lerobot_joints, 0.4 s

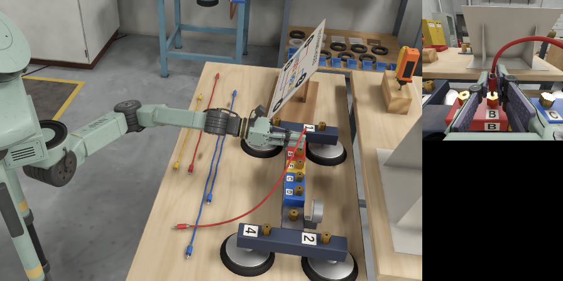R joints -40 80 74 106 149 36 -50, 906 -226 188, 81 -57 -9, -58 -82 2, 13. Torso joints 538. Base. Camera 208 -1067 1023, 34 70 -62, 90 -43 1
{"j1.pos": -40.5, "j2.pos": 79.7, "j3.pos": 74.0, "j4.pos": 105.8, "j5.pos": 148.5, "j6.pos": 35.7, "j7.pos": -50.4, "grip.pos": 11, "t1.pos": 538.2, "forward.pos": 0.0, "left.pos": 0.0, "turn_left.pos": 0.0}

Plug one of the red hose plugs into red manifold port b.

{"j1.pos": -40.5, "j2.pos": 78.1, "j3.pos": 74.5, "j4.pos": 105.9, "j5.pos": 149.9, "j6.pos": 35.5, "j7.pos": -50.2, "grip.pos": 0, "t1.pos": 538.1, "forward.pos": 0.0, "left.pos": 0.0, "turn_left.pos": 0.0}
